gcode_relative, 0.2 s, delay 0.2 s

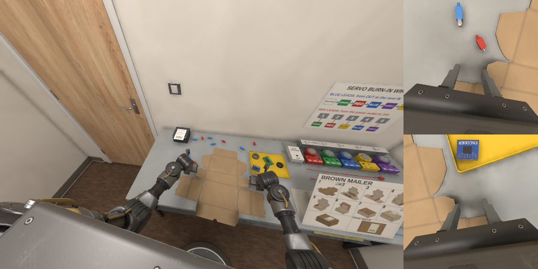R 564 -205 838, 34 1 -94, 3 -100 0, 50. L 554 209 837, 34 1 -94, 2 -100 -1, 50. Base. Camera 128 21 1640, 68 18 -71, 26 -97 0

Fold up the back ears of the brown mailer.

T1 G91 G1 X0.2 Y6.3 Z0.8
T2 G91 G1 X0.2 Y-6.1 Z0.9
